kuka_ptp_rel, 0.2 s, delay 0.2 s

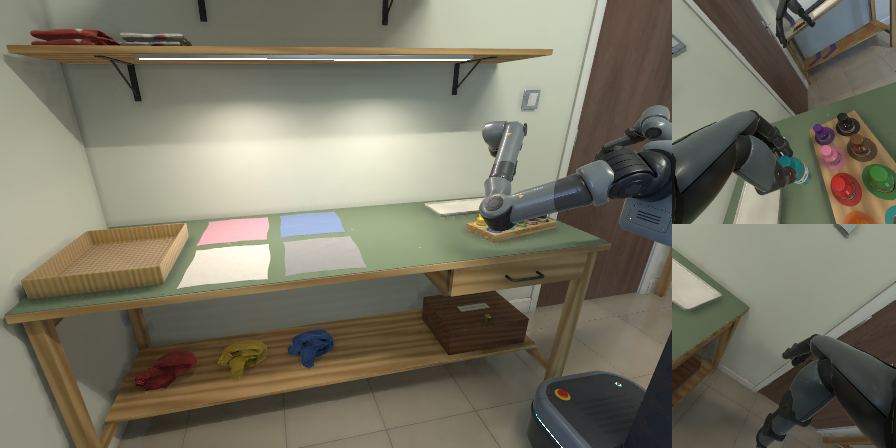R joints 29 61 -8 133 55 -100 48, 520 -249 205, 0 0 -100, 100 0 0, 96, tips 17 -13 122, 29 106 123, 6 107 125, -18 107 121. L joints 32 50 -5 119 82 -93 -13, 533 198 173, 1 -1 -100, -49 87 -2, 14, tips 17 -30 123, 25 -60 125, 6 -62 124, -13 -42 57. Torso joints 531. Base. Camera -601 1061 489, 92 -16 -36, -17 -98 -2

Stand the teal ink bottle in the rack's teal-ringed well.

R: PTP_REL {A1 -0.06, A2 0.00, A3 -0.03, A4 0.06, A5 -0.06, A6 0.03, A7 0.03}
L: PTP_REL {A1 -6.94, A2 3.16, A3 6.66, A4 4.53, A5 7.39, A6 -0.88, A7 -4.54}
L: GRIP(0.6)
